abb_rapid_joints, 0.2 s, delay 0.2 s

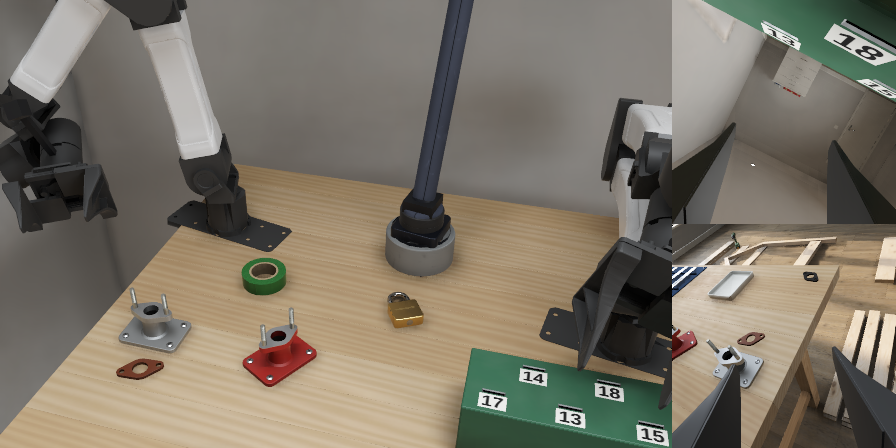R joints -60 10 131 70 25 61, 303 -384 129, 68 63 -37, 66 -75 -6, 75. L joints -11 -84 161 29 81 14, 265 301 135, 96 2 -29, -10 96 -27, 75. Camera 788 278 606, -74 -39 -55, -46 89 -1
T_ROB_R: MoveAbsJ [-60.5,9.8,130.5,69.8,25.1,60.8], vmax, fine, tool0;
T_ROB_R: g_MoveTo 75.0;
T_ROB_L: MoveAbsJ [-10.7,-83.7,161.3,29.3,81.1,13.9], vmax, fine, tool0;
T_ROB_L: g_MoveTo 75.0;

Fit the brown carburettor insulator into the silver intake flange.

T_ROB_R: MoveAbsJ [-59.8,7.8,130.8,69.1,25.1,61.4], vmax, fine, tool0;
T_ROB_R: g_MoveTo 55.0;
